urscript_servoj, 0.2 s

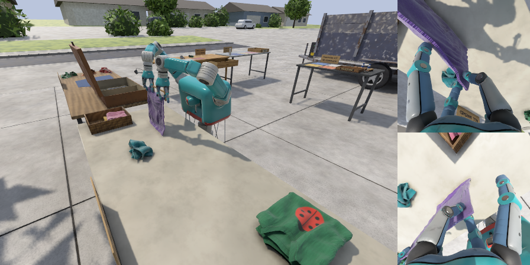R joints 148 51 -111 97 -44 78 60, 427 -111 264, 12 1 -99, -99 1 -12, 0, tips 0 -7 125, 76 0 122, 0 4 127, -76 0 122. L joints 129 56 -85 98 -59 92 -111, 430 127 261, 12 0 -99, -99 0 -12, 0, tips 0 6 124, 76 0 122, 0 -7 127, -75 0 122. Torso joints 299. Base. Camera 892 1174 640, -50 -72 -49, -82 58 -1
servoj([2.5813, 0.8962, -1.9345, 1.6937, -0.7746, 1.3585, 1.0522]) # right
rq_move(255) # right
set_thumb([0.000, -0.007, 0.125]) # right
set_index([0.076, 0.000, 0.122]) # right
set_middle([0.000, 0.004, 0.127]) # right
set_ring([-0.076, 0.000, 0.122]) # right
servoj([2.2483, 0.9709, -1.4801, 1.7079, -1.0273, 1.6082, -1.9354]) # left
rq_move(255) # left
set_thumb([0.000, 0.006, 0.124]) # left
set_index([0.076, 0.000, 0.122]) # left
set_middle([0.000, -0.007, 0.127]) # left
set_ring([-0.075, 0.000, 0.122]) # left
set_torso([0.299])
set_base([0.000, 0.000, 0.0000])

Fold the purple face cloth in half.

servoj([2.5932, 0.9208, -1.9330, 1.7942, -0.7625, 1.3255, 1.1056]) # right
set_thumb([0.000, 0.015, 0.111]) # right
set_middle([0.000, -0.026, 0.107]) # right
servoj([2.2544, 0.9966, -1.4931, 1.8053, -0.9916, 1.5741, -1.8804]) # left
set_thumb([0.000, -0.012, 0.112]) # left
set_middle([0.000, 0.025, 0.106]) # left
set_ring([-0.076, 0.000, 0.121]) # left
